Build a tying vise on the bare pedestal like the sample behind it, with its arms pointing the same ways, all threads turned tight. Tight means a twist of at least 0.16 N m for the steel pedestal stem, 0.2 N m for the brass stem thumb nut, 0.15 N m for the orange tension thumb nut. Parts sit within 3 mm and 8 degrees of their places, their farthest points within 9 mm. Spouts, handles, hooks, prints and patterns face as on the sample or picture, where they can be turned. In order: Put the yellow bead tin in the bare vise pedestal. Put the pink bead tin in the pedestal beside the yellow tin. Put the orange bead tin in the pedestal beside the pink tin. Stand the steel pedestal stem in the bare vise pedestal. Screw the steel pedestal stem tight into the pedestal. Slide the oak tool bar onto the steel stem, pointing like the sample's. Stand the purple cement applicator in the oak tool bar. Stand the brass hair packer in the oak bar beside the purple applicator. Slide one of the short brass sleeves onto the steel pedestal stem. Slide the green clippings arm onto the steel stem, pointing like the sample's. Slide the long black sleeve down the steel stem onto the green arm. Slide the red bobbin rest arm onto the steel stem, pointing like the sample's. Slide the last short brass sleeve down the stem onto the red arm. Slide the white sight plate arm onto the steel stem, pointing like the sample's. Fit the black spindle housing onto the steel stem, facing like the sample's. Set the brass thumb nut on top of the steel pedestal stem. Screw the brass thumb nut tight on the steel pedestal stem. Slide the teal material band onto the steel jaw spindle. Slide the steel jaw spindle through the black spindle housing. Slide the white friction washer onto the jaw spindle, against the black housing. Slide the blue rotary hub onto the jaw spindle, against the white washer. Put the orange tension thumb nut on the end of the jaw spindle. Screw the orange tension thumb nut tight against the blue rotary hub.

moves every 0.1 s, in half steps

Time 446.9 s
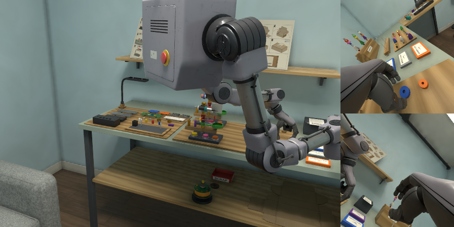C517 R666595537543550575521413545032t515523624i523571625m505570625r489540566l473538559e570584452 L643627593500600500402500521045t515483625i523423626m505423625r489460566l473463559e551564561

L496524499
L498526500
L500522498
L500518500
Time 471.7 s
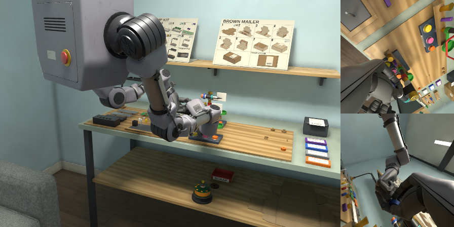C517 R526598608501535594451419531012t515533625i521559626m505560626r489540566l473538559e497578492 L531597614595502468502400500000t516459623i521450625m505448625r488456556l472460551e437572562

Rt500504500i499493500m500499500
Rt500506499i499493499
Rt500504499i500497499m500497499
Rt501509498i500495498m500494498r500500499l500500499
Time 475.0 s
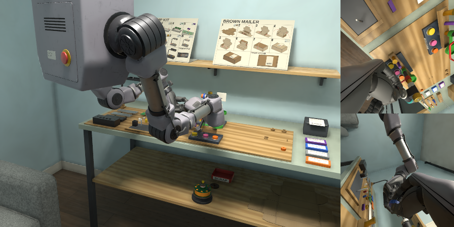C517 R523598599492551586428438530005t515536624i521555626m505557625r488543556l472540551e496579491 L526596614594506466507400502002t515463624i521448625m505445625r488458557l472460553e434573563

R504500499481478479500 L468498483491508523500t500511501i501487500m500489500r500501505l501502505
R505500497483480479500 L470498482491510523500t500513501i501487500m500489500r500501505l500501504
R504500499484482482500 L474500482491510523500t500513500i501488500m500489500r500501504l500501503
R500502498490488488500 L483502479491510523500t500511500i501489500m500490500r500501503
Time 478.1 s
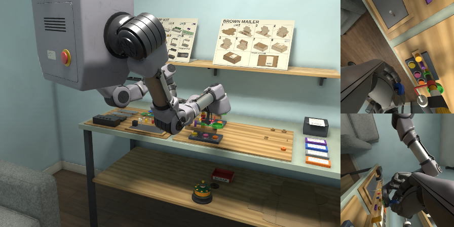C517 R524599598488564576414455525005t515536624i521555626m505557625r488543556l472540551e499574498 L523600603588533465542412521030t515475624i523430625m505431625r489460566l473462560e443570559

Lt500496500i500504500m500500499
Lt500501500i500504500m500499500
Lt500499500i500499500m500502500
Lt500492498i500502499m500506499r500500499l500500499
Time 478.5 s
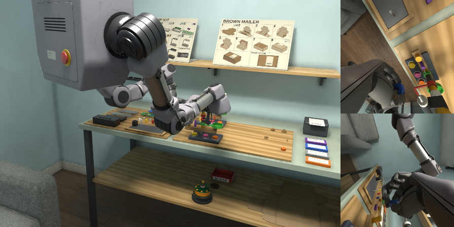C517 R524599598488564576414455525005t515536624i521555626m505557625r488543556l472540551e500574498 L523600603588533465542412521029t515475625i522433625m505431626r489460566l473462560e443570559

Lt501486497i500505499m500507498r500500497l500500497
hold
Li500506499m500507498r500500497l500500498
Lt501488497r500500497l500500498
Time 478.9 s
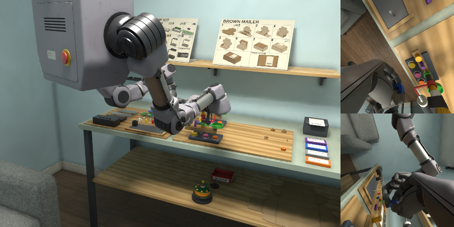C517 R524599598488564576414455525005t515536624i521555626m505557625r488543556l472540551e499574498 L523600603588533465542412521026t515473624i522433625m505432626r489460563l473462557e443570559

Rt503514496i499490497 Lm500508497l500500498
Lt501487496r500500497l500500498
Ll500500498
Li500506498r500499497l500499498
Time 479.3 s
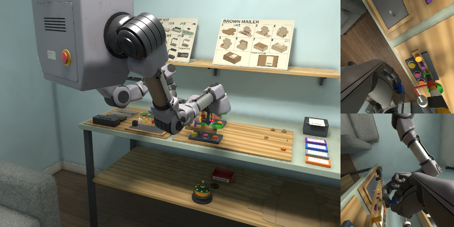C517 R524599598488564576414455525005t515536624i521555626m505557625r488543556l472540551e499574498 L523600603588533465542412521025t515473624i522433625m505433626r489460559l473462554e443570559

Lt501486497l500499498
Rt501507498i500495498m500497499 Li499507498m500508497r500499498l500499498
Rt500500499i500499500m500499500 Lt501485496r500499499
Rt500499500i500501500m500501500 Lr500499499l500499499
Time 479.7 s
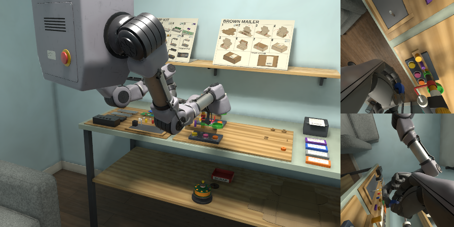C517 R524599598488564576414455525007t515534624i521556626m505558626r488543556l472540551e499574498 L523600603588533465542412521025t515473624i522433625m505433625r488458557l472461552e443570559

Lm500509497r500499499l500499499
Rt500499500i500501500m500501500
Ri500501500m500502500 Lt501484496
Rt500496500i501505500m500505500
Ri501507499r500498505l500499504 Li499508498
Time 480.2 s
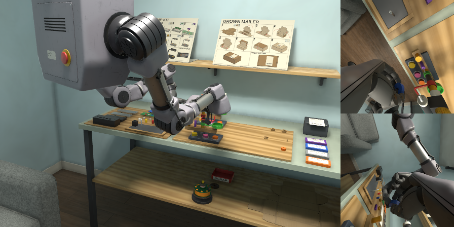C517 R524599598488564576414455525014t515531625i522559626m505562625r488543556l472540551e499574498 L523600603588533465542412521025t515473624i522433625m505433625r488457556l472460551e443570559

Rt500499500i500505499m500502500r500497506 Lt501483495
Rr500497507l500499504
Rr500499505l500499504
Ri500499500r500500504l500499504
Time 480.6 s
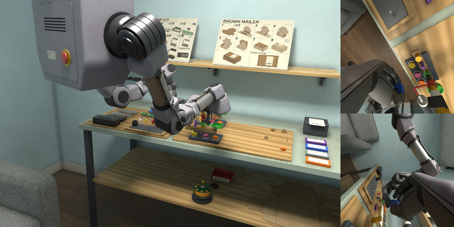C517 R524599598488564576414455525017t515531624i522563625m505563625r489539564l473538557e499574498 L523600603588533465542412521025t515473624i522434625m505433626r488457556l472460551e443570559

Rl500499503
hold
Rl500500501
hold
R500498498t500499500i500502500m500501500
R500492488t500495500i501505500m500505500
R499486478t500492500i501508500m500508500
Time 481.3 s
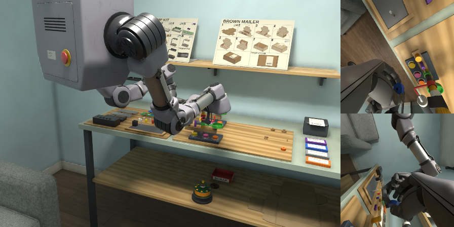C517 R524598597488564576414455525019t515530625i522564625m505564625r489540566l473538559e499574497 L523600603588533465542412521025t515473624i522434625m505433626r488457556l472460551e443570559

R500486472m500506500
R504484472501504506500 L502500502500500498500
R519486482503516523500 L502496514506506489500
R533490493506530539500 L500492526511512479500
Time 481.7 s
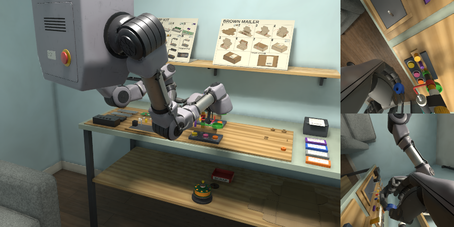C517 R525595592488563577419449529032t515523624i523570625m505570625r489540566l473538559e499577492 L523600604588530464539410519025t515473624i522434625m505433626r488457556l472460551e442570559

R546494501507538551500 L499490534512516473500
R556494506508544558500 L499490538512516471500t503483495m500510496
R561494511510546560500 L501488538514516472500
R559494513510546560500 L501488536514516472500
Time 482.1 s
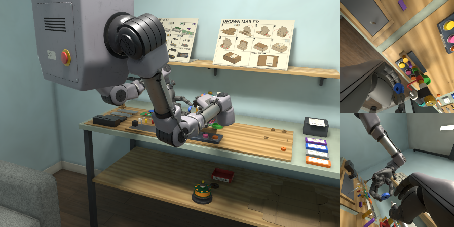C517 R536593594489554584456422544032t515523624i523570625m505570625r489540566l473538559e502580484 L523597611588517456522403507025t516473624i522433625m505433625r488457556l472460551e438569566

R557496514508544560500 L501490535512516473500
R554498516508544558500 L499492532511514477500
R542502518507540550500 L501492520508508485500
R528504518506532539500 L499498506503502494500
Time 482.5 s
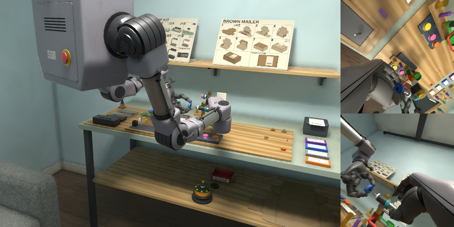C517 R547592597494546589505411546032t515523624i523570625m505570625r489540566l473538559e500581482 L523595617585507448506400498025t516473624i522433625m505433625r488457556l472460551e436567572

R514502512505520523500 Lt500483495
hold
R500500500500502502500
hold
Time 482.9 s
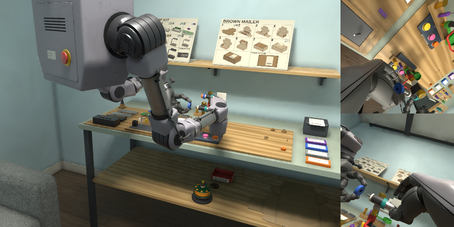C517 R549592598497544590518412544032t515523624i523570625m505570625r489540566l473538559e498582482 L523595617585506448506400498025t515473624i522433625m505433625r488457556l472460551e435567572

hold
hold
hold
R499504508
R498508514502500502500
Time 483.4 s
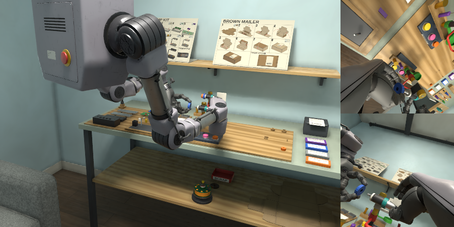C517 R549593599497544590518412544032t515523624i523570625m505570625r489540566l473538559e498581483 L523595617585506448506400498025t515473624i522433625m505433625r488457556l472460551e435567572

R499510518502498502500
R500510516502498502500
R500510516500498502500
R500510514500498502500
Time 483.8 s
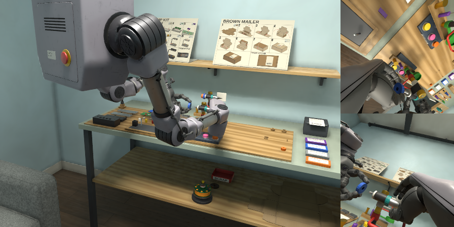C517 R549595603495543590519412543032t515523624i523570625m505570625r489540566l473538559e501580486 L523595617585506448506400498025t515473624i522433625m505433625r488457556l472460551e435567572

R501504510
hold
hold
hold
Rt500503500i500498500m500498500
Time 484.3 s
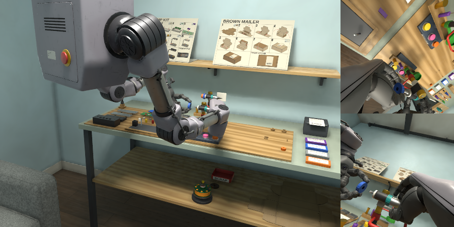C517 R549596604495543590519412543032t515523624i523570625m505570625r489540566l473538559e502579487 L523595617585506448506400498025t515473624i522433625m505433625r488457556l472460551e435567572

Rt500506500i500495500m500495500
Rt500506500m500495500
Rt500505500i500495500m500495500
Rt500504500i500495500m500495500
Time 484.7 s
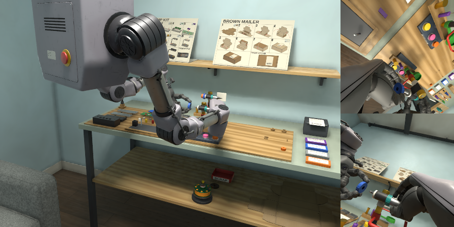C517 R549596604495543590520412543020t515529625i522565625m505564625r489540566l473538559e502579487 L523595617585506448506400498025t515473624i522433625m505433625r488457556l472460551e435567572

Rt500504500i500495500m500495500
Rt500499500i500495500m500495500
Ri499494500m500494500
Ri499494500m500494500
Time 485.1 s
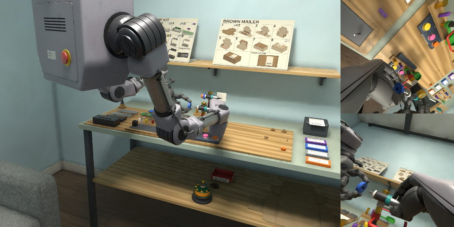C517 R549595604495543590520412543015t515529625i522560626m505558626r489540566l473538559e502579487 L523595617585506448506400498025t515473624i522433625m505433625r488457556l472460551e435567572

Rt500503499i500498499m500499499
Rt501511497i500497498m500498498r500500499l500500499 L500500500
Rt502517495i500494497m500495497r500500497l500500497 Lt502484495
Rt502517495i499492497m500493497
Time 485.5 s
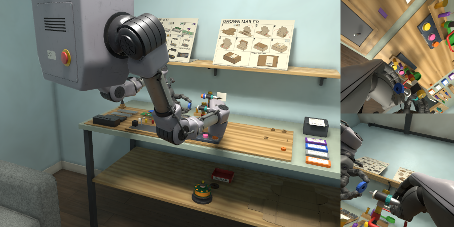C517 R549596604495543590520412543012t515532624i522560625m505558625r489540564l473538557e502579487 L523595617585506448506400498025t515473624i522434625m505433625r488457556l472460551e435567572

Rt501512497m500494497r500500497l500500498
Rr500500497l500500498
Rl500500498
Rr500500497l500500498
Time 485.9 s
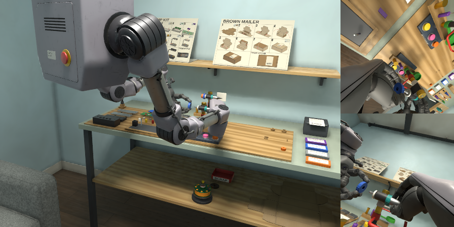C517 R549596604495543590520412543012t515531624i522560625m505557625r489540560l473538555e502579487 L523595617585506448506400498025t515473624i522434625m505433625r488457556l472460551e435567572

hold
Rm500495498r500501497l500501498
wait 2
R498502500r500501499l500501498
hold
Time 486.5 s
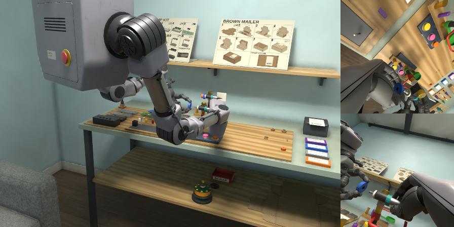C517 R549596604495543590520412543012t515531624i522560625m505558625r488541557l472539552e502579487 L523595617585506448506400498025t515473624i522434625m505433625r488457556l472460551e435567572

hold
Rr500502499l500501499 L507502497499502496500
L513506494497502492500
Rt501513496m500494497 L515506492495502491500
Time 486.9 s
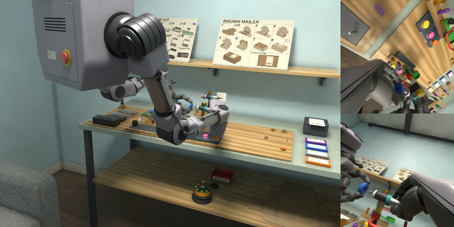C517 R549596604495543590520412543012t515531624i522560625m505558625r488543556l472540551e502579487 L525595616585502447502400499025t515473624i522434625m505433625r488457556l472460551e436567572

Rt501512497 L513504492497502493500
L513502494
Rt501514496i499491497m500493497 L513502494
Rt501516495 L511502495
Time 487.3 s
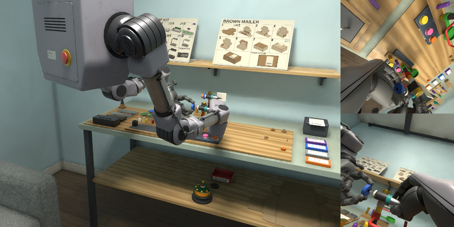C517 R549596604495543590520412543012t515532624i522560625m505557625r488543556l472540550e502579487 L528596615585500447500400500025t515473624i522434625m505433625r488457556l472460551e437566572

Rt501517495i499490497m500492497 L509500495
L507500497
Rm500492496 L505500497
hold
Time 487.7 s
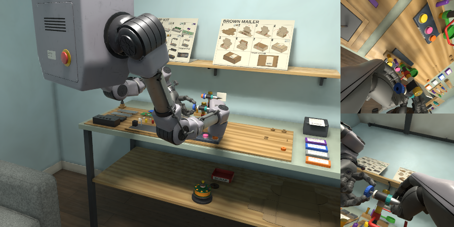C517 R549596604495543590520412543011t514532624i522560626m505558625r488543556l472540550e502579487 L529596614585500447500400500025t515473624i522434625m505433625r488457556l472460551e439565572

Rt502513496i499491497m500493496
Rt502515495i499490496m500492496 L500502500
Rt502516495i499489496
L500500500
hold
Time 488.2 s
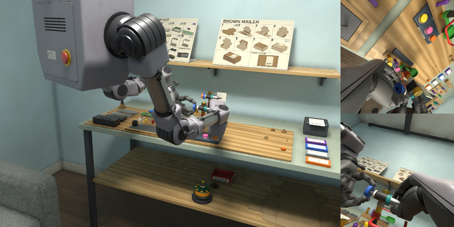C517 R549596604495543590520412543011t515532624i522560625m505558625r488543556l472540550e502579487 L529596614585500447500400500025t515473624i522434625m505433625r488457556l472460551e439565572

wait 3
L498500500
hold
hold
Rt501514496i499490497m500493497
Rt501516495m500492497
Rt501515495
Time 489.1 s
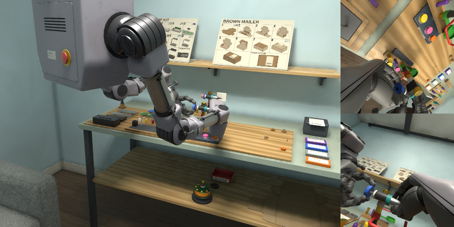C517 R549596604495543590520412543012t514532624i522560626m505558625r488543556l472540550e502579487 L529596614585500447500400500025t515473624i522434625m505433625r488457556l472460551e439565572

Rt502516495i499489496m500492496 L504502499
L509502495
L509500495
Rt501513496i499491497m500493497
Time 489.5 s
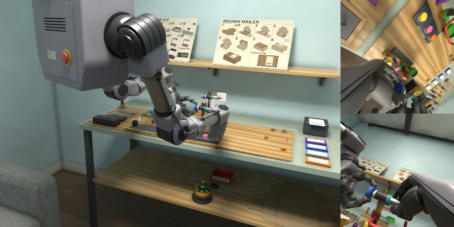C517 R549596604495543590520412543011t515532624i522560626m505557625r488543556l472540550e502579487 L530596613585500447500400500025t515473624i522434625m505433625r488457556l472460551e440565572

Rt501511497i499492498m500495498 L502498500
Rt501513496i499491497m500494497 L502500498
Rt501515495m500493496
Rt501516495i499489496m500492496 L500502498
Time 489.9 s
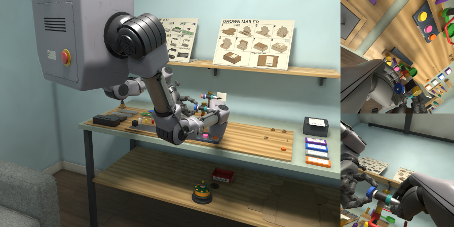C517 R549596604495543590520412543012t515532624i522560626m505558625r488543556l472540550e502579487 L531596613585500447500400500025t515473624i522434625m505433625r488457556l472460551e440565572

L500500498
L502500498
Rt502516495 L502500498
hold
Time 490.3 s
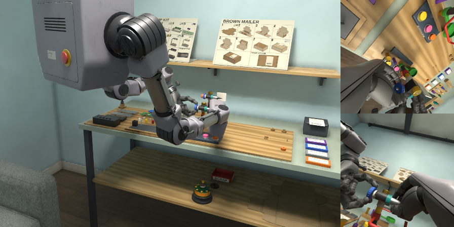C517 R549596604495543590520412543011t515532624i522560626m505558625r488543556l472540550e502579487 L531596613585500447500400500025t515473624i522434625m505433625r488457556l472460551e440565571

hold
L500500500t500484496
hold
hold
hold
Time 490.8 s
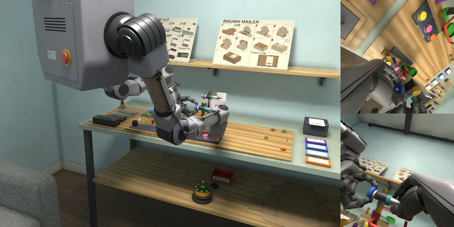C517 R549596604495543590520412543011t515532624i522560626m505558625r488543556l472540550e502579487 L531596613585500447500400500025t514473624i522434625m505433625r488457556l472460551e440564571

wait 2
L502500498
L505500497
L507500497
Rt501513496i499491497m500493497 L507500497t502483495
